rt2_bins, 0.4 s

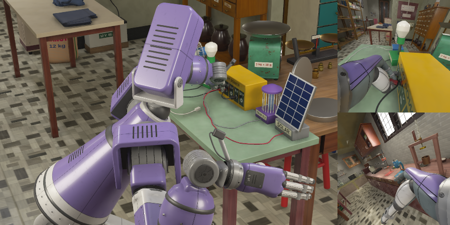R 423 -379 330, 64 60 -49, 73 -68 12, 96, tips 15 -12 123, 21 106 124, 4 106 125, -13 107 122. L 441 777 54, 50 37 -79, 59 -81 -1, 0, tips 3 -43 120, 17 -59 126, 6 -45 63, -10 -43 56. Base. Camera 118 -1437 1030, 3 90 -44, 100 -5 -3

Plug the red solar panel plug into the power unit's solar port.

0 128 128 128 128 128 128 0 128 128 128 128 128 128 128 128 128 128 128 128 126 128 127 128 127 116 255 128 128 128 128 128 128 128 128 128 128 128 128 128 128 128
